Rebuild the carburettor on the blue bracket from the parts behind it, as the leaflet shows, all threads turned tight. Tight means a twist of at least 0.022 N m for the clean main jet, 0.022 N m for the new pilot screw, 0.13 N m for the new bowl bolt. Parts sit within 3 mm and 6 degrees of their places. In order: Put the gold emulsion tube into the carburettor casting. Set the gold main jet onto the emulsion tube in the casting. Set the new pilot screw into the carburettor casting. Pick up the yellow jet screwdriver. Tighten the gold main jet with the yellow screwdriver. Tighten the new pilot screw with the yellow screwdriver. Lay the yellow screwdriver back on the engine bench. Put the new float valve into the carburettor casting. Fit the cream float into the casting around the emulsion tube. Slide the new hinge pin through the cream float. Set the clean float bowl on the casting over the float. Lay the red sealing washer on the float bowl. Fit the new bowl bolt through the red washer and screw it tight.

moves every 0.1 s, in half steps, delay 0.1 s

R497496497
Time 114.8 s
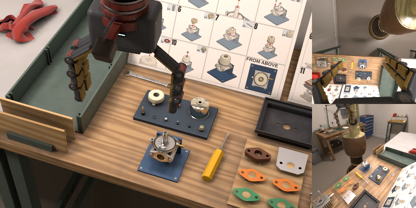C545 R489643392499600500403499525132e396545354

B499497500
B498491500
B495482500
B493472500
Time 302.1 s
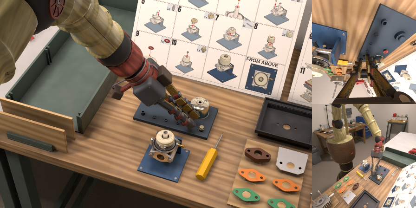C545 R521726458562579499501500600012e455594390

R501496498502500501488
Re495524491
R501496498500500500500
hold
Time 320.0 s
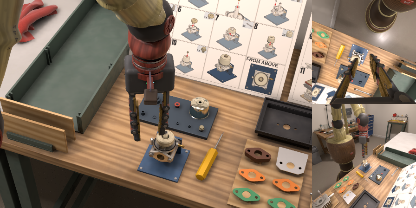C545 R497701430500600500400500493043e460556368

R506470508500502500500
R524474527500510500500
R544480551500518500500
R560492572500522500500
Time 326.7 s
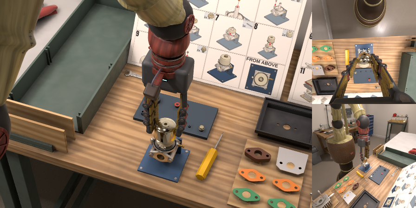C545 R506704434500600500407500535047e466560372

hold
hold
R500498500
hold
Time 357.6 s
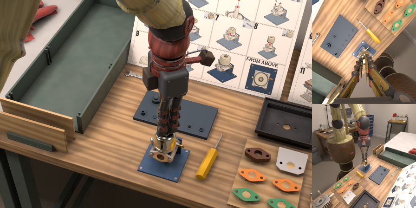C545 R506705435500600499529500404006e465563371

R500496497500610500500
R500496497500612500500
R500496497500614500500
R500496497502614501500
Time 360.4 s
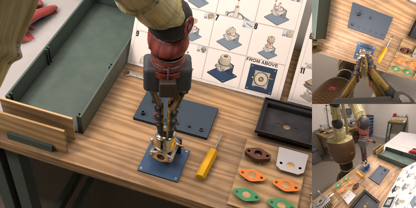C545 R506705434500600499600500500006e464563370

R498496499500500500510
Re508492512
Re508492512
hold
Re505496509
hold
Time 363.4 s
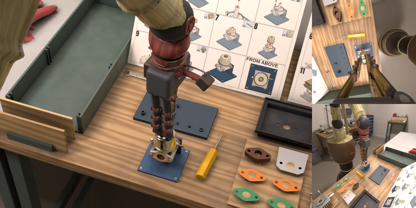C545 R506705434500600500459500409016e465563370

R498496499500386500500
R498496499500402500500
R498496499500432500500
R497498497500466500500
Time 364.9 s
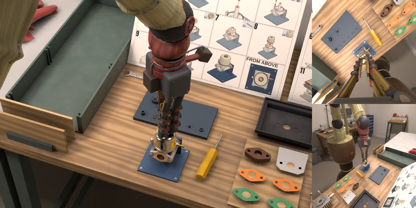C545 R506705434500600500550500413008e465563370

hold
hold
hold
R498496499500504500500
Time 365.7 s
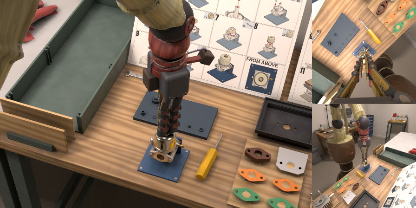C545 R506705435500600500535500406006e465563370

R500496497501610498500
R500496497500612500500
R500496497500614500500
R500496497502614501500
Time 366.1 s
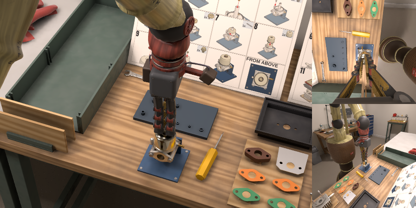C545 R506705435500600500463500407006e465563370

R500496497502614501500
R500496497500614500500
R497496497500614500500
R497496497501608498500
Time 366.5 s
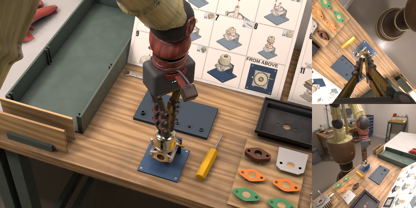C545 R506705434500600500408500462006e465563370

R497496497501584498500
R498496499500556500500
R498496499502540501500
R498496499502538501500
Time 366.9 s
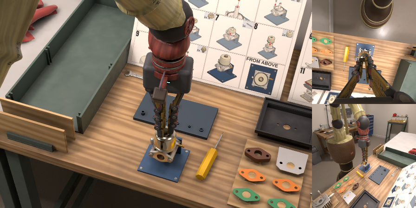C545 R506705434500600500402500521006e465563370

R498496499500538500500
R497496497500542500500
R497496497500566500500
R497496497501594498500
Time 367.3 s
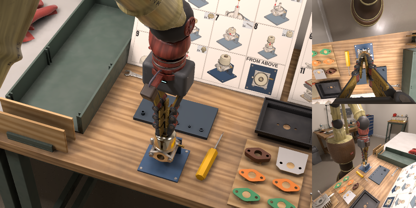C545 R506705434500600500412500547006e465564370

R497496497503610500500
R497496497503608500500
R497496497502584501500
R498496499500556500500
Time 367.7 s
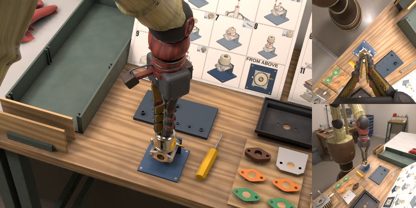C545 R506705434500600500463500593006e464563370

R498496499500540500500
R498496499500538500500
R498496499500538500500
R498496499500542500500
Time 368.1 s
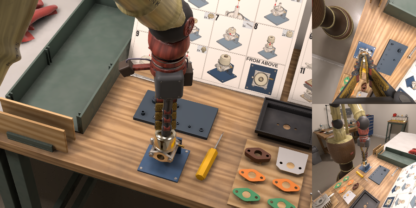C545 R506705434500600500497500600006e464564370

R498496499501566498500
R497496500503594500500
R497496500503608500500
R497496500502612501500
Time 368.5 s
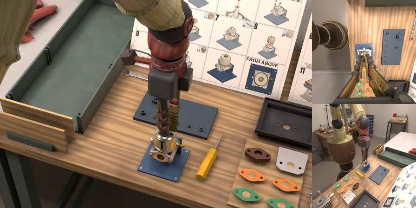C545 R506705434500600500542500591006e464564370

R497496500500614500500
R498496499501612498500
R498496499501596498500
R498496499503576500500
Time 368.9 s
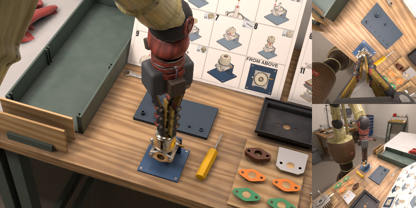C545 R506705434500600499594500534006e464564370

R498496499502544501500
hold
R498496499500502500500
hold
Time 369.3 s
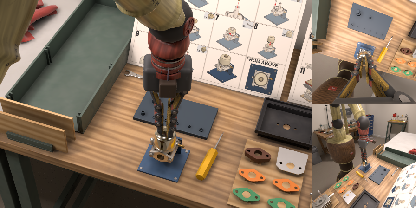C545 R506705434500600500600500499006e464564370

hold
R498496499500500500510
hold
hold
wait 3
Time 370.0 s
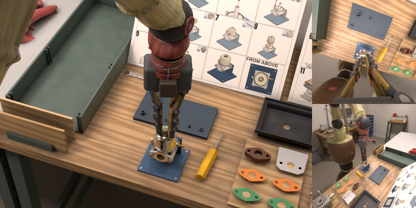C545 R506705434500600500600500499015e464564370

R498498496500496500500
R498498496500476500500
R500496497500452500500
R498496499500418500500
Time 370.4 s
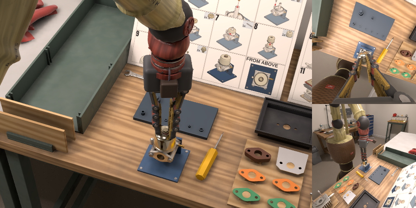C545 R506705434500600500599500510016e464564370

R500496497500394500500
R498498496500380500500
R500498497500378500500
R500498497500378500500
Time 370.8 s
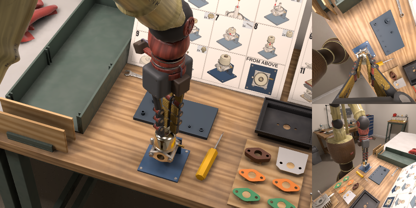C545 R506705434500600500567500574016e464564370

R501496498500378500500
R500496497500376500500
R498496499498376499500
R498496499498378499500
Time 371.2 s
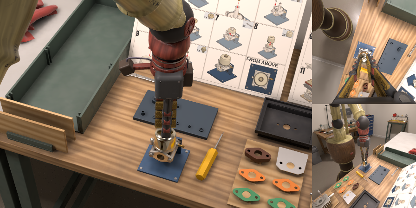C545 R506705434500600500487500599016e464564369

R500496500500378500500
R501498498500378500500
R501498498500376500500
R500496500500376500500
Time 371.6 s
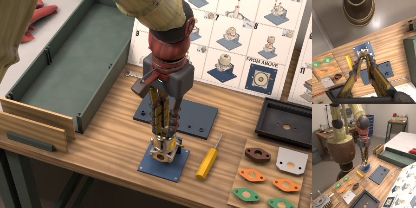C545 R506705434500600500416500555016e464564370

R498496499500378500500
R498496499498378499500
R498496499498378499500
R497496500500376500500
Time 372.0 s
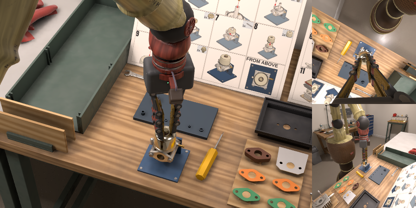C545 R506705434500600500404500472016e464564370

R497498500500376500500
R498498499500378500500
R498496499500378500500
R497496497500378500500
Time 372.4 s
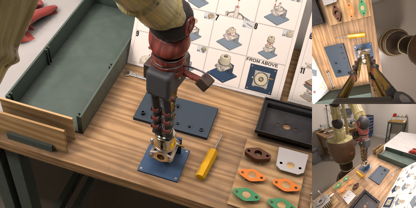C545 R506705435500600500459500409016e464564370

R497496497500380500500
R497498497498394499500
R498498499498414499500
R498498499500450500500
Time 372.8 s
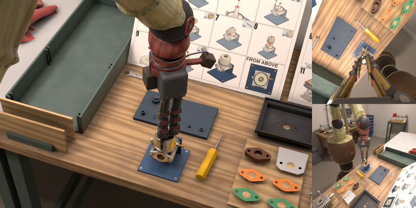C545 R506705434500600500536500407016e464564370

hold
hold
R497496497500500500500
hold
hold
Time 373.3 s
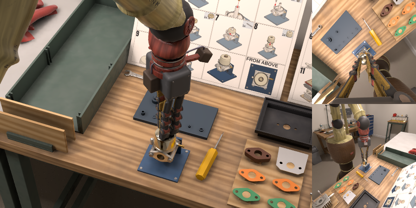C545 R506705434500600500549500413016e464564370

R498498499501500498484
hold
R500496497500500500500
hold
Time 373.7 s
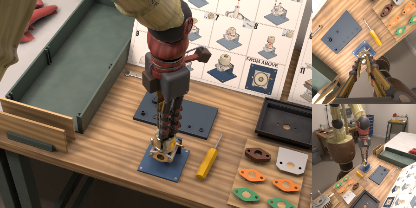C545 R506705434500600500549500413015e464564370

hold
R498498499
hold
hold
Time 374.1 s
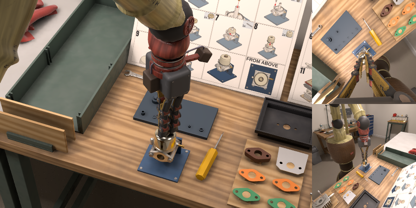C545 R506705434500600500549500413007e464564370

R498498499500504500500
R498498499500524500500
R498498499500548500500
R498498499500578500500
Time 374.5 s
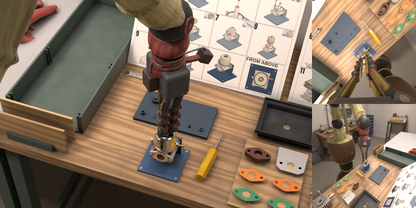C545 R506705435500600500540500408006e464564370

R498498499503600500500
R500498497503610500500
R500498497500608500500
R498498499500584500500
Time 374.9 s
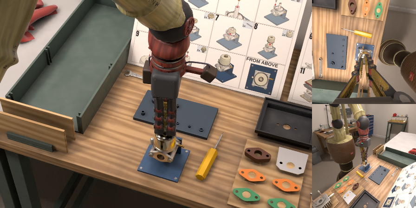C545 R506705435500600500472500404006e464564370

R498498499500556500500
R498498499500540500500
R498498499500538500500
R498498499502538501500
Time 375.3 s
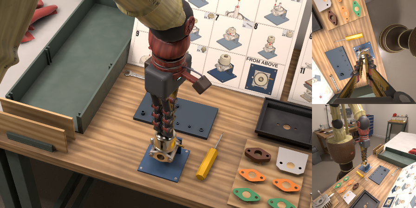C545 R506705434500600500437500423006e464564370

R498498499502542501500
R498498499501566498500
R498498499501594498500
R497498497503610500500
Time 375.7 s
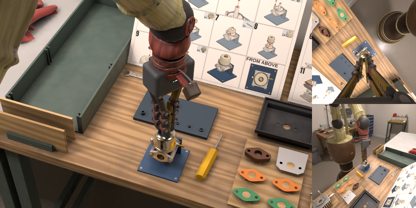C545 R506705434500600500412500453006e464565370

R497498497502608501500
R497498497502584501500
R498498499502556501500
R498498499500540500500
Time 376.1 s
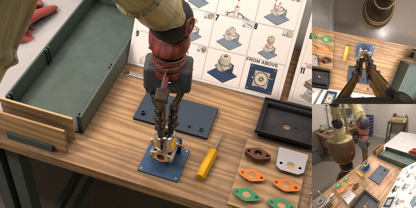C545 R506705434500600500402500518006e464564369

R498498499500538500500
R498498499500538500500
R497498497502542501500
R497498497503566500500
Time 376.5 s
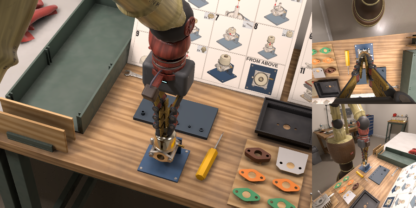C545 R506705434500600499410500544006e464565370

R497498497501594498500
R497498497500610500500
R497498497502608501500
R497498497502584501500
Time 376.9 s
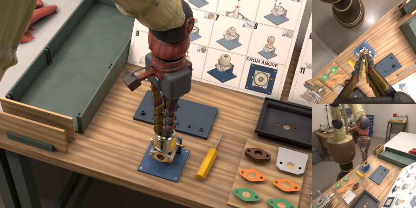C545 R506705434500600500455500589006e464565369

R498498499501556498500
R498498499500540500500
R498498499500538500500
R498498499500538500500
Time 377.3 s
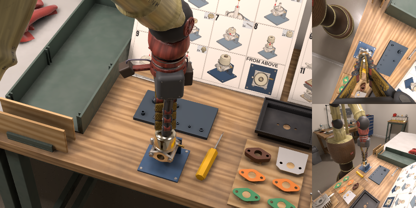C545 R506705434500600499494501600006e464565369

R498498499501542498500
R498498499503566500500
R498498499503592500500
R497498500502608501500
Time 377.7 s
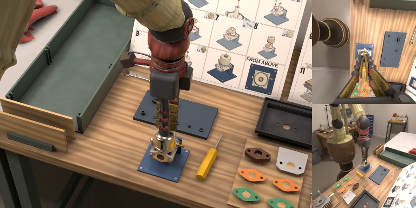C545 R506705434500600500533500594006e464565369

R497498500500614500500
R497498500500614500500
R498498499501610498500
R498498499501596498500
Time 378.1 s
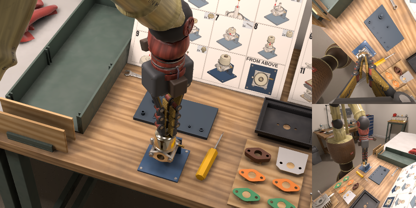C545 R506705434500600499590500543006e464565369

R498498499501576498500
R498498499502544501500
hold
hold
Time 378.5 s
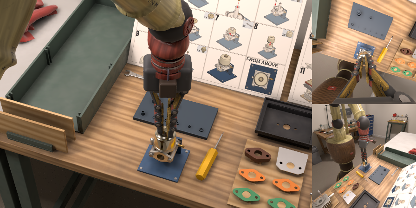C545 R506705434500600500600500500006e464565369

R498498499501500498510
hold
hold
R498498499500500500500
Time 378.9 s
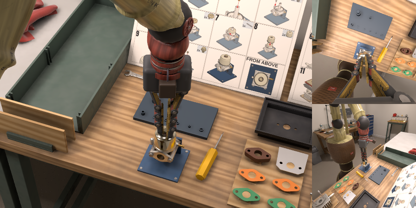C545 R506705434500600500600500500007e464565369

hold
hold
R500494497500496500500
R500494497500478500500
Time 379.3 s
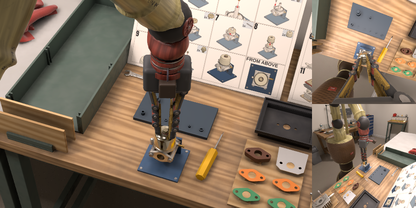C545 R506705434500600500600500500016e464565369

R500496497500452500500
R498498499500418500500
R500498497500392500500
R500496497500380500500
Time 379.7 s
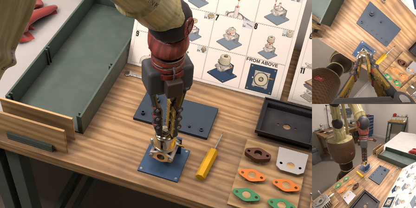C545 R506705434500600500592500540016e464565369

R498496496498378499500
R498496496498378499500
R500498497500378500500
R501498498500378500500
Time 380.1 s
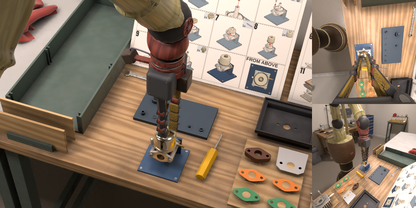C545 R506705434500600500530500596016e464565369

R501498498500376500500
R500496500498376499500
R498496499498378499500
R498496499498378499500
